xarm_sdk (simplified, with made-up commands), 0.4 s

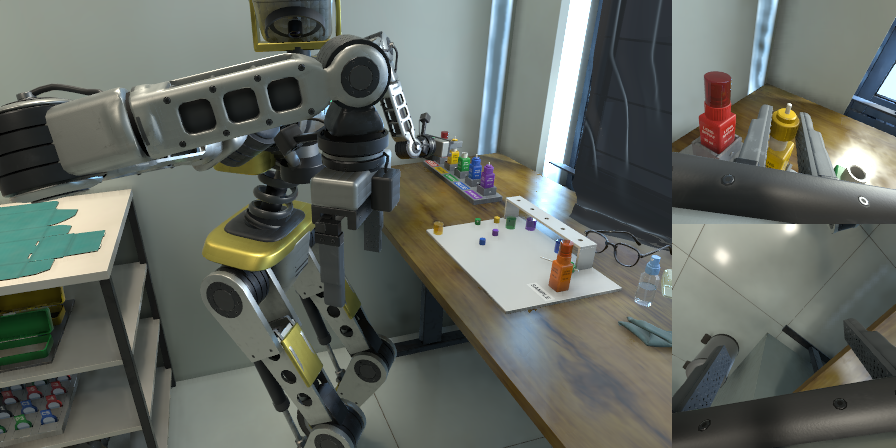R 282 -370 287, 0 0 -100, 0 100 0, 110. L 204 727 103, 50 85 -13, 86 -51 0, 24. Base. Camera 451 -810 569, -36 82 -44, 92 38 -3
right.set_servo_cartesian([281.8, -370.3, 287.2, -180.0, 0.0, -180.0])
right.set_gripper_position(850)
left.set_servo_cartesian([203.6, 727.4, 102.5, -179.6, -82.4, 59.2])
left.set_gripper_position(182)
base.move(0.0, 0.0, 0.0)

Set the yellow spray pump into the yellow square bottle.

right.set_servo_cartesian([281.7, -370.3, 287.2, -180.0, 0.0, -180.0])
left.set_servo_cartesian([203.6, 727.9, 96.5, -179.5, -82.5, 59.1])
left.set_gripper_position(9)
base.move(-0.1, -0.1, 0.0)
